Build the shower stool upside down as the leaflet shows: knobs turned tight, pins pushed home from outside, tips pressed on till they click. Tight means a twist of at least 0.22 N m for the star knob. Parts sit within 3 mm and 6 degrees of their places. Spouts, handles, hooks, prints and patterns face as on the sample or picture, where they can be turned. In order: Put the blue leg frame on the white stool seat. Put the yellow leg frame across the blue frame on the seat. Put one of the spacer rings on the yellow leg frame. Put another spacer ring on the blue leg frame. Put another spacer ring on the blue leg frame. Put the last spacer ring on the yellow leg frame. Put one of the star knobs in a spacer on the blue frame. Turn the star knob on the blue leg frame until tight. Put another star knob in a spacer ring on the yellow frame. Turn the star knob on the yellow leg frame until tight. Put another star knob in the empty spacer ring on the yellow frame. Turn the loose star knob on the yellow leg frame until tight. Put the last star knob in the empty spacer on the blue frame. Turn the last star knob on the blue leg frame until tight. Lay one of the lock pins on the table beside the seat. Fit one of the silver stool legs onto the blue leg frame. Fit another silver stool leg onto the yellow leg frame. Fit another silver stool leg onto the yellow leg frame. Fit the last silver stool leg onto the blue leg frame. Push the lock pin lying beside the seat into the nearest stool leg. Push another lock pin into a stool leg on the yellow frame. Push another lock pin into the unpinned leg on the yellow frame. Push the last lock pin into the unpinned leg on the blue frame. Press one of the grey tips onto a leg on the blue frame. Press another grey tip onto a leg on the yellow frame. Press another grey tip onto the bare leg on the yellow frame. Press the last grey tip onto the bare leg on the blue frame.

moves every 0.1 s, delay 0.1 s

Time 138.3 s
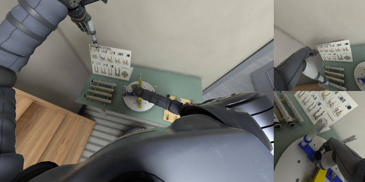C562 R491688346500600500474500597019t516522625i515568626m507544570r490541563l478540557e567626284 L443571361500600500535500406096t515512623i521394624m504394625r487393622l472396602e396552287 E480562

Rt491500499i510500499
Rt484505500i516496500
Rt483508500i516492500
Rt490510500i508491500
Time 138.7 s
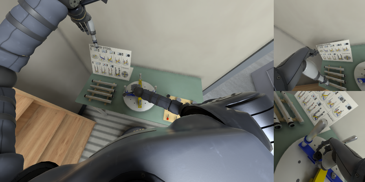C562 R490688346500600500474500597016t502524624i530566625m507544570r490541563l478540557e567626284 L443571361500600500535500406096t515512623i521394624m504394625r487393622l472396602e396552287 E480562

Rt502513499i499488498
Rt511516499i492484496
Rt514517497i490482494
Rt516511499i491485495
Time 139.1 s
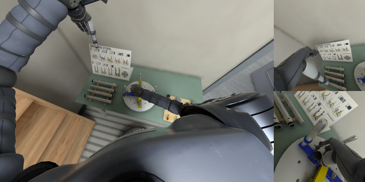C562 R490688346500600500474500597005t500532624i532560625m507544570r490541563l478540557e567626284 L443571361500600500535500406096t515512623i521394624m504394625r487393622l472396602e396552287 E480562

Ri490486494
Rt516511498
Rt516513496i490485493
Rt516515495i491484493
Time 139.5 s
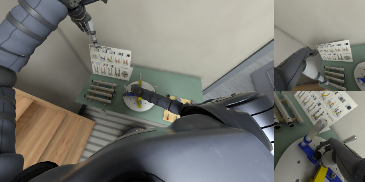C562 R490688346500600500474500597011t504528625i528563626m507544570r490541563l478540557e567626284 L443571361500600500535500406096t515512623i521394624m504394625r487393622l472396602e396552287 E480562

Rt515516494i492483493
Rt514518494i494482493
Rt512520494
R499501499i498481494
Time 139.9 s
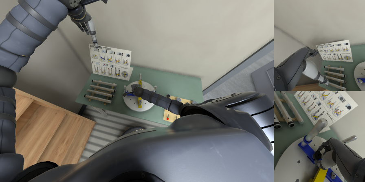C562 R490688346500600500474500597016t515524625i517565626m507544570r490541563l478540557e567626284 L443571361500600500535500406096t515512623i521394624m504394625r487393622l472396602e396552287 E480562

Rt502499500i497502500
Rt501496499i499505500
Rt498496500
Rt493498500i507502500
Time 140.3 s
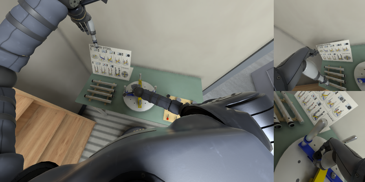C562 R490688346500600500474500597020t517522624i515568626m507544570r490541563l478540557e567626284 L443571361500600500535500406096t515512623i521394624m504394625r487393622l472396602e396552287 E480562

Rt485503500i513498500
Rt482508500i517493500
Rt487510500i512491500
Rt497511500i503489499
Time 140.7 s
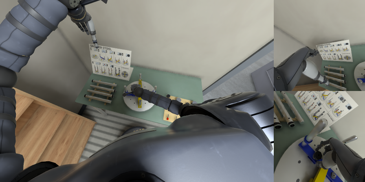C562 R490688346500600500474500597015t500525625i531566626m507544570r490541563l478540557e567626284 L443571361500600500535500406096t515512623i521394624m504394625r487393622l472396602e396552287 E480562

Rt508515498i494485496
Rt513517497i490483494
Rt515510499i491486495
Rt515510499
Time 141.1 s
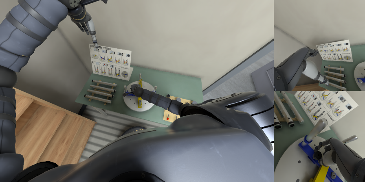C562 R490688346500600500474500597005t500532624i531559625m507544570r490541563l478540557e567626284 L443571361500600500535500406096t515512623i521394624m504394625r487393622l472396602e396552287 E480562

Rt515511498i491486494
Rt515512496i491486493
Rt515514495i491485493
Rt515516495i492485493
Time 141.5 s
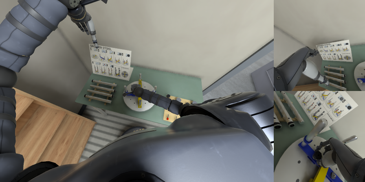C562 R490688346500600500474500597011t506527624i526563626m507544570r490541563l478540557e567626284 L443571361500600500535500406096t515512623i521394624m504394625r487393622l472396602e396552287 E480562

Rt514518494i493484493
Rt513519494i495483494
hold
Rt504500499i497501500
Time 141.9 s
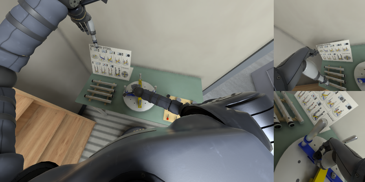C562 R490688346500600500474500597015t515524625i517565625m507544570r490541563l478540557e567626284 L443571361500600500535500406096t515512623i521394624m504394625r487393622l472396602e396552287 E480562

Rt502497500i498504500
Rt501496500i499505500
Rt496498500i504503500
Rt488501500i511500500
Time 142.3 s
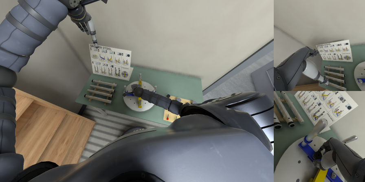C562 R490688346500600500474500597021t516521624i516570626m507544570r490541563l478540557e567626284 L443571361500600500535500406096t515512623i521394624m504394625r487393622l472396602e396552287 E480562

Rt482506500i516494500
Rt484509500i515492500
Rt493510499i507491499
Rt504513499i497487497
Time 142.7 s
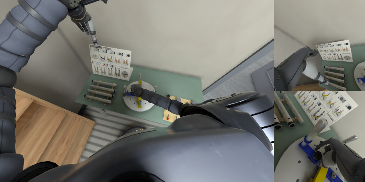C562 R490688346500600500474500597010t498528624i533562626m507544570r490541563l478540557e567626284 L443571361500600500535500406096t515512623i521394624m504394625r487393622l472396602e396552287 E480562

Rt512516498i490483495
Rt516511499
hold
Rt515511498i492486494
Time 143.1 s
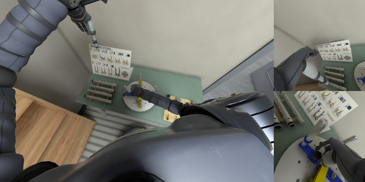C562 R490688346500600500474500597007t501530624i530560626m507544570r490541563l478540557e567626284 L443571361500600500535500406096t515512623i521394624m504394625r487393622l472396602e396552287 E480562

Rt515513497i491486494
Rt516514496i491486493
Rt516515495i492485493
Rt515517494i493484493
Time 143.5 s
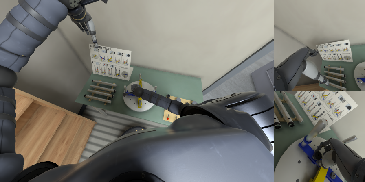C562 R490688346500600500474500597013t507526624i524563626m507544570r490541563l478540557e567626284 L443571361500600500535500406096t515512623i521394624m504394625r487393622l472396602e396552287 E480562

Rt514519494i494483494
Rt513520494
Rt506501500i496501500
R499501500t504499500i498503500
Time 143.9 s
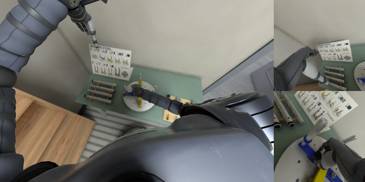C562 R491688346500600500474500597017t516523625i516566626m507544570r490541563l478540557e567626284 L443571361500600500535500406096t515512623i521394624m504394625r487393622l472396602e396552287 E480562

Rt502497499i498505499
Rt499498499i501503499
Rt492500500i508501500
Rt484504500i515496500
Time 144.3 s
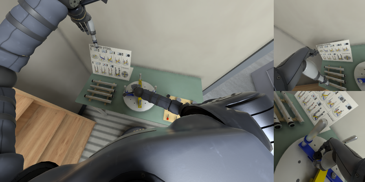C562 R490688346500600500474500597022t514520624i517570625m507544570r490541563l478540557e567626284 L443571361500600500535500406096t515512623i521394624m504394625r487393622l472396602e396552287 E480562

Rt482508500i516492500
Rt489510500i510491500
Rt500512500i501489499
Rt510516498i493485496
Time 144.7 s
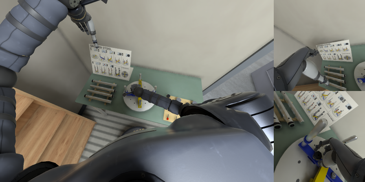C562 R490688346500600500474500597008t498530624i533561625m507544570r490541563l478540557e567626284 L443571361500600500535500406096t515512623i521394624m504394625r487393622l472396602e396552287 E480562

Rt514517497i490482494
Rt516511499i491485495
Rt515511499i490486495
Rt516512498i490486494
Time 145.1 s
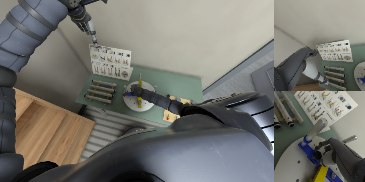C562 R490688346500600500474500597007t502530625i531560626m507544570r490541563l478540557e567626284 L443571361500600500535500406096t515512623i521394624m504394625r487393622l472396602e396552287 E480562

Rt515513496i490485493
Rt516515495i492484493
Rt515516495i492484493
Rt515518494i494483493
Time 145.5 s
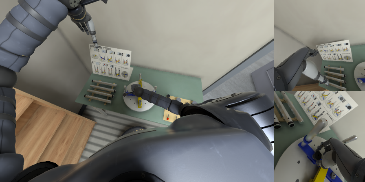C562 R490688346500600500474500597014t508525624i522564626m507544570r490541563l478540557e567626284 L443571361500600500535500406096t515512623i521394624m504394625r487393622l472396602e396552287 E480562

hold
Rt511521494i499482494
Rt504500500i497501500
Rt503497500i498505500
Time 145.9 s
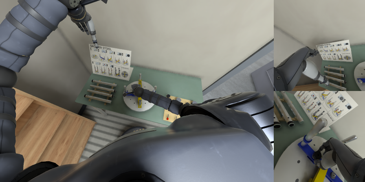C562 R491688346500600500474500597016t515524625i516566626m507544570r490541563l478540557e567626284 L443571361500600500535500406096t515512623i521394624m504394625r487393622l472396602e396552287 E480562

Rt501496500
Rt496498499i505503499
Rt487502500i512498500
Rt483507500i517494500
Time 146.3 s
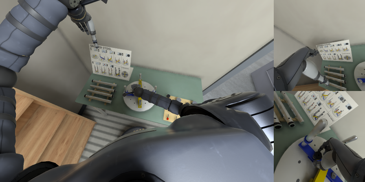C562 R490688346500600500474500597021t511521624i520570625m507544570r490541563l478540557e567626284 L443571361500600500535500406096t515512623i521394624m504394625r487393622l472396602e396552287 E480562

Rt485509499i514492500
Rt495511499i505490499
Rt506514499i495486497
Rt513516498i490483495
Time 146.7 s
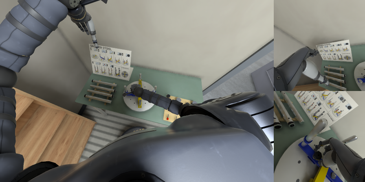C562 R490688346500600500474500597007t498531624i533561625m507544570r490541563l478540557e567626284 L443571361500600500535500406096t515512623i521394624m504394625r487393622l472396602e396552287 E480562

Rt516511499
Ri491486495
Rt515511498
Rt514513497i491485494
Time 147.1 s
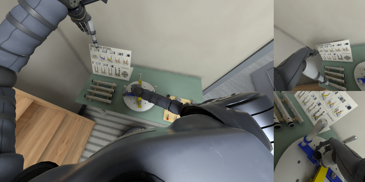C562 R490688346500600500474500597008t503529625i530561626m507544570r490541563l478540557e567626284 L443571361500600500535500406096t515512623i521394624m504394625r487393622l472396602e396552287 E480562

Rt514515496i491485493
Rt515516495
Rt514518494i493483493
Rt513519493i495482493
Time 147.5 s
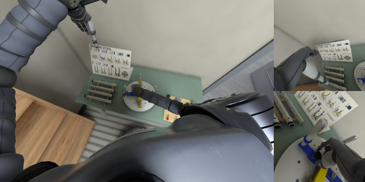C562 R490688346500600500474500597014t511525625i521565626m507544570r490541563l478540557e567626284 L443571361500600500535500406096t515512623i521394624m504394625r487393622l472396602e396552287 E480562

hold
Rt504500500i497501500
Rt501498500i498504500
Rt501496500i499505500
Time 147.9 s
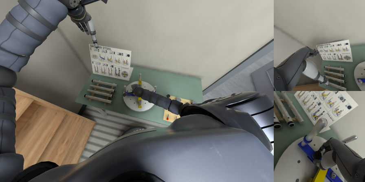C562 R490688346500600500474500597018t517523625i515567626m507544570r490541563l478540557e567626284 L443571361500600500535500406096t515512623i521394624m504394625r487393622l472396602e396552287 E480562

Rt497497500i502503500
Rt490500500i510500500
Rt483505500i516496500
Rt483509500i516492500
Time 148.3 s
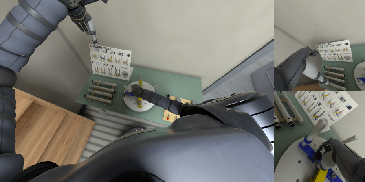C562 R490688346500600500474500597020t507522625i524568626m507544570r490541563l478540557e567626284 L443571361500600500535500406096t515512623i521394624m504394625r487393622l472396602e396552287 E480562

Rt490510499i508491499
Rt502513499i499488498
Rt511516498i491484495
Rt513516497i490483494
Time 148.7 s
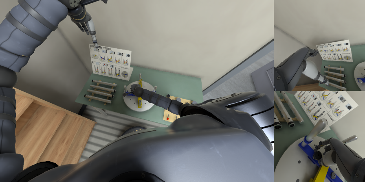C562 R490688346500600500474500597004t499532624i532559625m507544570r490541563l478540557e567626284 L443571361500600500535500406096t515512623i521394624m504394625r487393622l472396602e396552287 E480562

Rt515510499i492486495
Rt516510499i492487495
Rt516511498i491486494
Rt516513496
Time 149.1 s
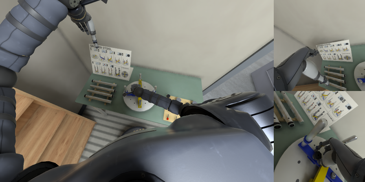C562 R490688346500600500474500597007t502530624i530560626m507544570r490541563l478540557e567626284 L443571361500600500535500406096t515512623i521394624m504394625r487393622l472396602e396552287 E480562

Rt516515495i492485493
Rt515516494i492485493
Rt515518494i493484493
Ri495483494
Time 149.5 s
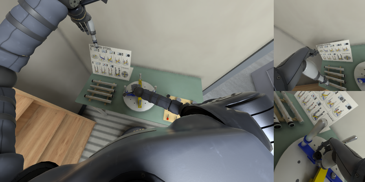C562 R490688346500600500474500597015t511524624i520564625m507544570r490541563l478540557e567626284 L443571361500600500535500406096t515512623i521394624m504394625r487393622l472396602e396552287 E480562

Rt510521494
Rt504499499i497503500
R499501500t502497499i498505500
Rt500497500i500505500
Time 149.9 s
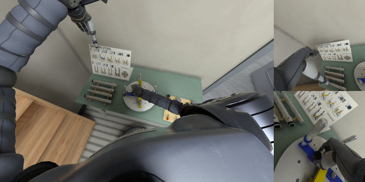C562 R490688346500600500474500597018t516523624i515566625m507544570r490541563l478540557e567626284 L443571361500600500535500406096t515512623i521394624m504394625r487393622l472396602e396552287 E480562

Rt493499500i507502500
Rt486503500i514498500
Rt482507500i517493500
Rt487509500i512492500
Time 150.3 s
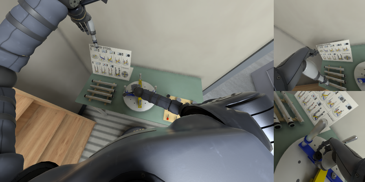C562 R490688346500600500474500597019t507522624i525568626m507544570r490541563l478540557e567626284 L443571361500600500535500406096t515512623i521394624m504394625r487393622l472396602e396552287 E480562

Rt497511500i503490499
Rt508515499i494485496
Rt513517498i490482494
Rt515511499i491486495
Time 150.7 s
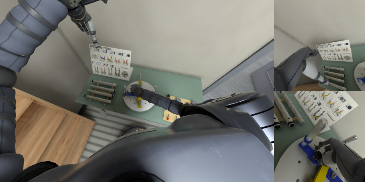C562 R490688346500600500474500597005t500532624i532559625m507544570r490541563l478540557e567626284 L443571361500600500535500406096t515512623i521394624m504394625r487393622l472396602e396552287 E480562

Rt515511499
Rt516511497i491487494
Rt516513497i491486494
Rt516514495i490486493
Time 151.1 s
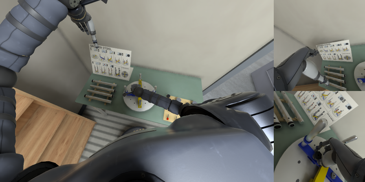C562 R490688346500600500474500597010t503528624i529561626m507544570r490541563l478540557e567626284 L443571361500600500535500406096t515512623i521394624m504394625r487393622l472396602e396552287 E480562

Rt516516495
Rt515518494i493484493
Rt513520494i495483494
Rt511521494
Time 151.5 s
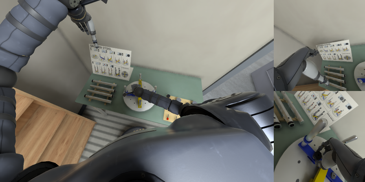C562 R490688346500600500474500597016t513524625i518565625m507544570r490541563l478540557e567626284 L443571361500600500535500406096t515512623i521394624m504394625r487393622l472396602e396552287 E480562

Rt505501499i497501500
Rt502498499i499504500
Rt501497499i499505500
Rt497498500i504503500
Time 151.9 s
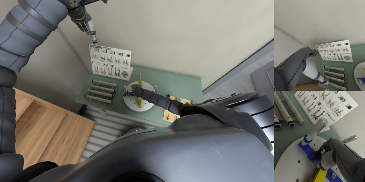C562 R490688346500600500474500597020t516521624i514569625m507544570r490541563l478540557e567626284 L443571361500600500535500406096t515512623i521394624m504394625r487393622l472396602e396552287 E480562

Rt489501500i511500500
Rt483506500i517494500
Rt484509500i515492500
Rt493510500i507491499
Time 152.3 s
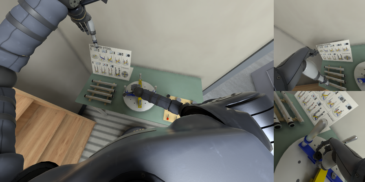C562 R490688346500600500474500597015t500525624i531565626m507544570r490541563l478540557e567626284 L443571361500600500535500406096t515512623i521394624m504394625r487393622l472396602e396552287 E480562

Rt504514499i497487497
Rt512517498i491483495
Rt516512499i491485495
Ri490486495
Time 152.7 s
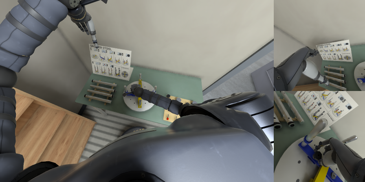C562 R490688346500600500474500597006t500531624i532560625m507544570r490541563l478540557e567626284 L443571361500600500535500406096t515512623i521394624m504394625r487393622l472396602e396552287 E480562

Rt515511498
Rt515513497i491485494
Rt515515496i492484493
Rt515516495i492484493
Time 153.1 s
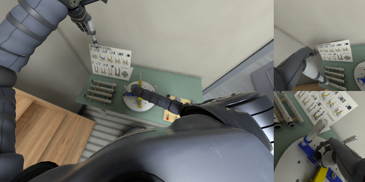C562 R490688346500600500474500597012t506527625i527562626m507544570r490541563l478540557e567626284 L443571361500600500535500406096t515512623i521394624m504394625r487393622l472396602e396552287 E480562

Rt514518494i492484493
Rt513519493i494482493
Ri496482494
Rt504501500i496500500
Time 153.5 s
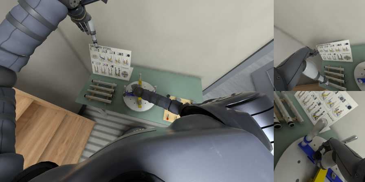C562 R490688346500600500474500597016t516524624i517565626m507544570r490541563l478540557e567626284 L443571361500600500535500406096t515512623i521394624m504394625r487393622l472396602e396552287 E480562

Rt502499500i498503500
Rt501496500i499505500
Rt498497499i501503499
Rt491499500i508501500
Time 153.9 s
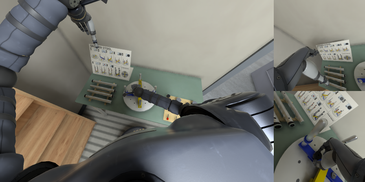C562 R490688346500600500474500597021t517521624i515569625m507544570r490541563l478540557e567626284 L443571361500600500535500406096t515512623i521394624m504394625r487393622l472396602e396552287 E480562

Rt484504500i515496500
Rt483508500i517492500
Rt489510500i510491500
Rt500512499i501489498
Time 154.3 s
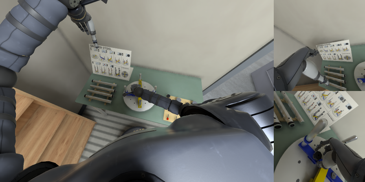C562 R490688346500600500474500597014t500525624i532564626m507544570r490541563l478540557e567626284 L443571361500600500535500406096t515512623i521394624m504394625r487393622l472396602e396552287 E480562

Rt509516499i492485496
Rt514517497i490483494
Rt515510499i491486495
Ri491487495
